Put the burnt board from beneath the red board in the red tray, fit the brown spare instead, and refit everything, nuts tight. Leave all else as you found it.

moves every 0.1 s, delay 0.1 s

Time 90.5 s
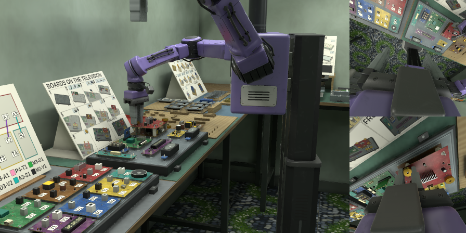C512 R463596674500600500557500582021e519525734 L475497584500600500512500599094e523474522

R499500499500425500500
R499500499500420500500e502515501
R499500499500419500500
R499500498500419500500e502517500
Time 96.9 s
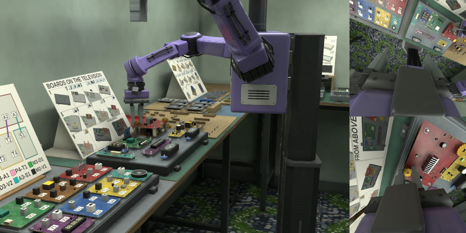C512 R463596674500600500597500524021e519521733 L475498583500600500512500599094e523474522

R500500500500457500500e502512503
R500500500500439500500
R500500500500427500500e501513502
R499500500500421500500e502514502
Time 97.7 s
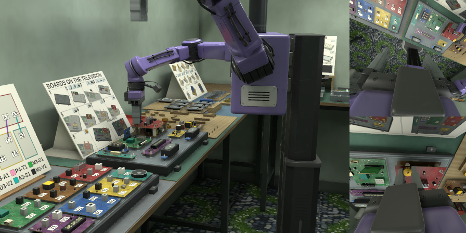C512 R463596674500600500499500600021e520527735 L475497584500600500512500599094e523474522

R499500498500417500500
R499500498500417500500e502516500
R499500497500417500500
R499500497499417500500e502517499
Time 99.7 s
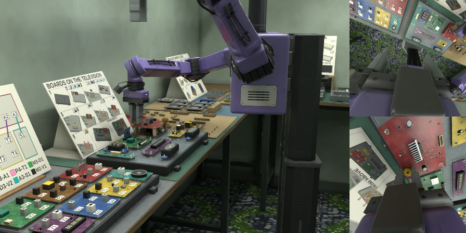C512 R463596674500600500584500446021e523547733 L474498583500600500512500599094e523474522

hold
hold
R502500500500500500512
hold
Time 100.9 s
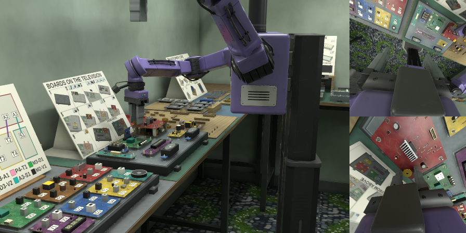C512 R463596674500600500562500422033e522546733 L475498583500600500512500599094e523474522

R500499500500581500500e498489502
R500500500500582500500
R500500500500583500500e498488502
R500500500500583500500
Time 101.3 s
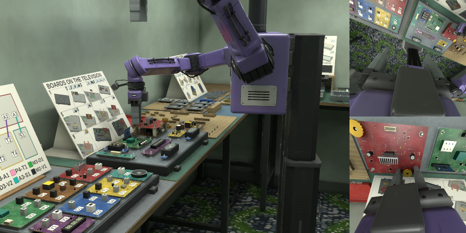C512 R463596674500600500481500402033e522542734 L475498583500600500512500599094e523474522

R500500500500583500500e498487502
R500499500500583500500
R500499500500583500500e498488501
R500500500500583500500
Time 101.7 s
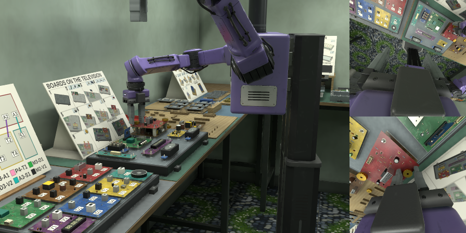C512 R463596674500600500411500454033e521538734 L475498583500600500512500599094e523474522

R501500500500583500500e498489500
R500500500500583500500
R500500500500583500500e498488500
R500500500500583500500
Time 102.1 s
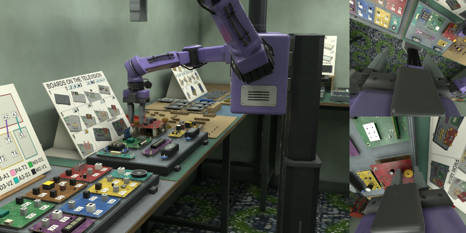C512 R463596674500600500409500541033e520534735 L475498583500600500512500599094e523474522

R500500500500583500500e498490499
R500499500500583500500
R500499500500583500500e499487500
R500499500500583500500
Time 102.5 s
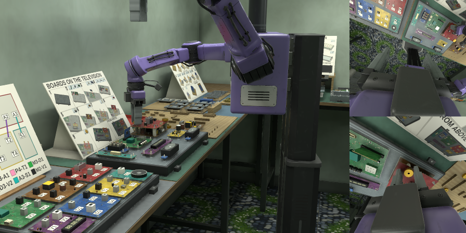C512 R463596674500600500475500597033e520530734 L475497583500600500512500599094e523474522

R500500500500583500500e498487500
R500500500499582500500
R500500500500581500500e500488500
R500500500500573500500
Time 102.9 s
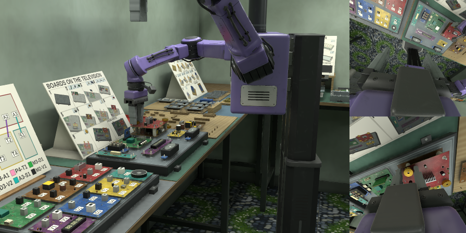C512 R463596674500600500560500580033e519525734 L475498583500600500512500599094e523474522

R500500500500562500500
R500500500500542500500e500492499
R500499500500523500467
R501500500500509500500
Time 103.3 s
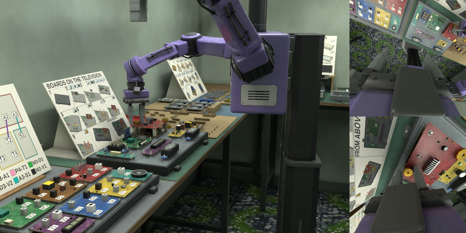C512 R463596674500600500596500528033e519521733 L475498583500600500512500599094e523474522

hold
R500499500
R500499500500497500500
R500499500500484500500
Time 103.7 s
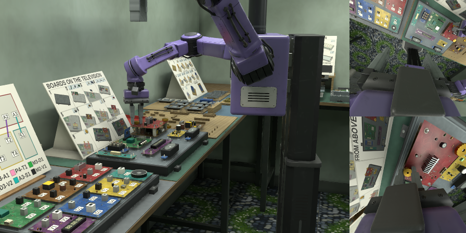C512 R463596674500600500597500524021e519521733 L475497583500600500512500599094e523475523

R500499500500467500500e500507501
R500499500500447500500
R500499500500432500500e502514504
R500499500500423500500
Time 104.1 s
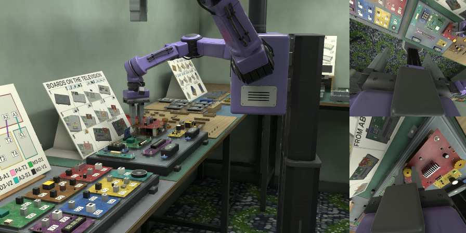C512 R463596674500600500582500557021e519522734 L475497583500600500512500599094e523474523

R499499500500419500500e503515503
R499499500500418500500e502515502
R499499499500417500500
R499499499500417500500e502515501
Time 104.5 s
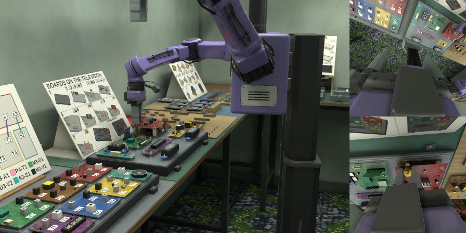C512 R463596674500600500510500599021e520527734 L475497584500600500512500599094e523474522

R499499498500417500500
R499499498499417500500e502516500
R499499498500417500500
R499499497500417500500e502515500
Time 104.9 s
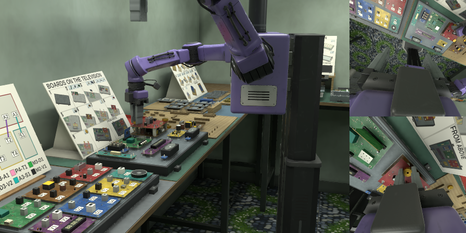C512 R463596674500600500429500570021e520531735 L475497584500600500512500599094e523474522

R499499497500417500500
R500499497500417500500e501515498
R500499497500417499500
R501499496500417499500e502516498
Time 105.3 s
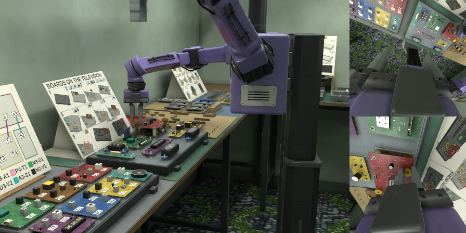C512 R463596675500600501401500488021e521535735 L475497584500600500512500599094e523474522

R501499496500417499500e502516498
R501499497499417499500e502516498
R502499497499417499500
R502499497499417499500e501512497
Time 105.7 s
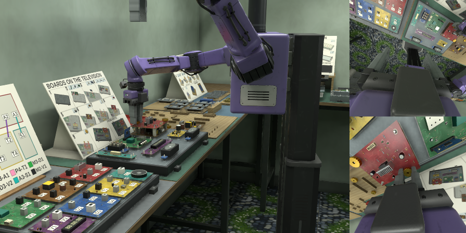C512 R463596674500600501447500415021e521540734 L474498584500600500512500599094e523474522

R502499497500416499500
R502499498500416499500e502515496
R502499498500418499500
R502499498500426499500e502515496
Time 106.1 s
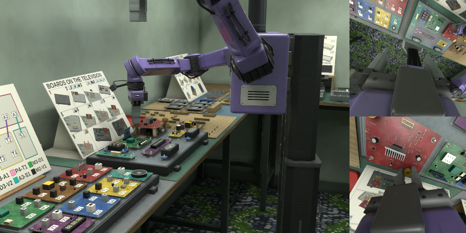C512 R463596674500600500534500406021e522543734 L474498583500600500512500599094e523474522

R502499499500438500500
R502499499500458500500
hold
hold
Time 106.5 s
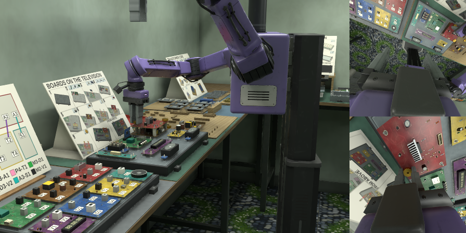C512 R463596674500600500583500445021e522547733 L474498583500600500512500599094e523474522

hold
hold
hold
R502499500500500500512
hold
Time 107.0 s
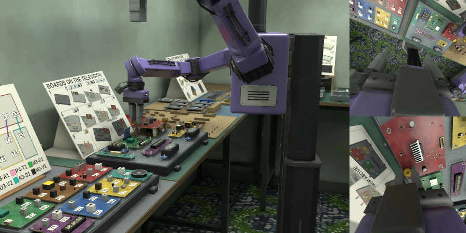C512 R463596674500600500586500449021e523548733 L474498583500600500512500599094e523474522

hold
hold
R500500500500509499500
R499500500500524499500e499497500
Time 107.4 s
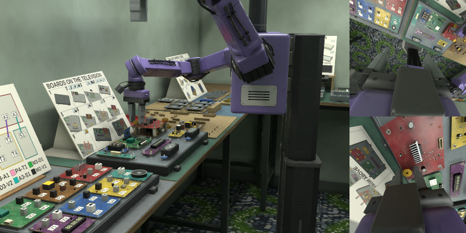C512 R463595674500600500586500449033e523547733 L475497583500600500512500599094e523474522

R500500500500543500500
R500500500500561500500e499493502
R500500500500573500500
R500500500500580500500e498488503
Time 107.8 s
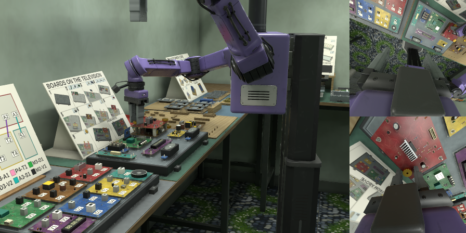C512 R463596674500600500562500422033e522546733 L475498583500600500512500599094e523474522

R500499500500582500500
R500500500500583500500e498488502
R500500500500583500500
R500500500500583500500e498487502
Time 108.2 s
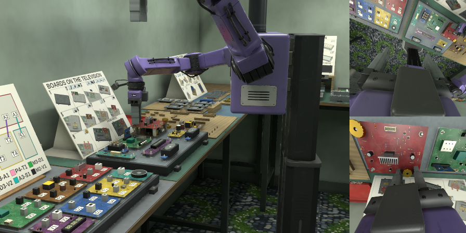C512 R463596674500600500480500402033e522541734 L475498583500600500512500599094e523474522

R500500500500583500500e498487502
R500500500500583500500
R500499500500583500500e498487501
R500499500500582500500
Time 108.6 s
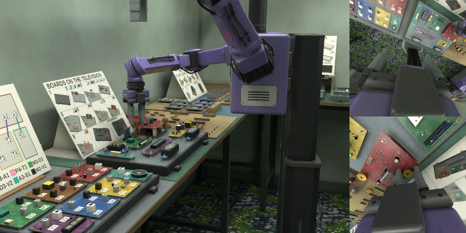C512 R463596674500600500411500454033e521538735 L475498583500600500512500599094e523474522

R500499500500582500500e498488500
R501500500500583500500
R500500500500583500500e498490499
R500500500500583500500
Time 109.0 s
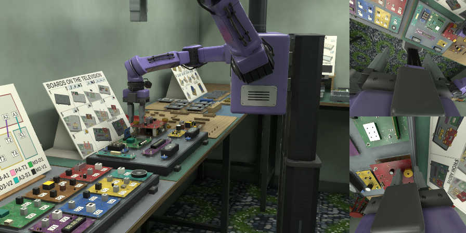C512 R463596674500600500409500541033e520533735 L475497583500600500512500599094e523474522

R500500500500583500500e497488498
R500500500500583500500
R501500500500583500500e498488499
R500499500499583500500
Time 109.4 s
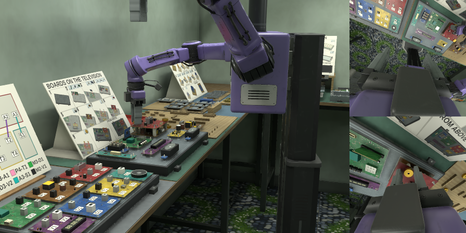C512 R463596674500600500475500597033e520529734 L475498583500600500512500599094e523474522

R500499500499583500500e499489499
R500499500499583500500
R500500500500578500500e499487499
R500500500500569500500
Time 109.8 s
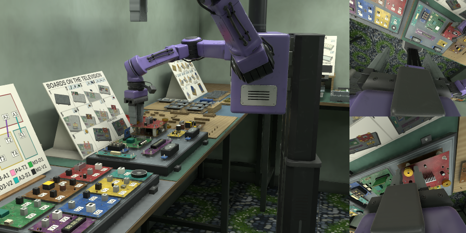C512 R463596674500600500560500580033e519525734 L475498583500600500512500599094e523474522

R500500500500552500500
R500500500500531500500
R500499500500515500467
hold
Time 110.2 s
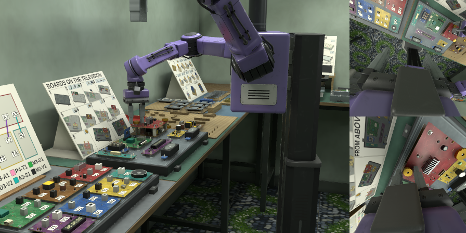C512 R463596674500600500596500528033e519521733 L475498583500600500512500599094e522474522

R500500500500501500500
R500500500
R500500500500491500500e500505500
R500500500500476500500
